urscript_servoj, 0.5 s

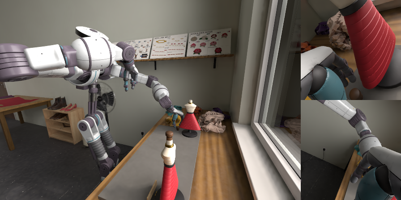R joints 131 84 -109 134 -56 66 157, 375 -238 1240, -18 5 -98, 29 96 -1, 31, tips 22 22 154, 21 94 155, 9 54 92. L joints 80 22 -97 91 36 -90 113, 704 6 866, -1 0 -100, -81 -58 1, 42, tips 21 -27 153, 34 -88 155, 9 -89 155. Torso joints 555. Base. Camera 639 -1113 1378, -14 96 -25, 99 14 -4
servoj([2.2810, 1.4584, -1.8984, 2.3449, -0.9758, 1.1482, 2.7434]) # right
rq_move(188) # right
set_thumb([0.022, 0.022, 0.154]) # right
set_index([0.021, 0.094, 0.155]) # right
set_middle([0.009, 0.054, 0.092]) # right
servoj([1.3897, 0.3783, -1.6922, 1.5949, 0.6236, -1.5708, 1.9708]) # left
rq_move(166) # left
set_thumb([0.021, -0.027, 0.153]) # left
set_index([0.034, -0.088, 0.155]) # left
set_middle([0.009, -0.089, 0.155]) # left
set_torso([0.555])
set_base([0.000, 0.000, 0.0000])

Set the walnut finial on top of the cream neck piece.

set_thumb([0.022, 0.023, 0.154]) # right
set_index([0.021, 0.093, 0.155]) # right
servoj([1.3640, 0.3690, -1.6975, 1.5667, 0.5991, -1.5491, 1.9742]) # left
rq_move(205) # left
set_thumb([0.021, -0.034, 0.153]) # left
set_index([0.034, -0.074, 0.155]) # left
set_middle([0.009, -0.080, 0.155]) # left
set_base([0.000, 0.000, 0.0002])
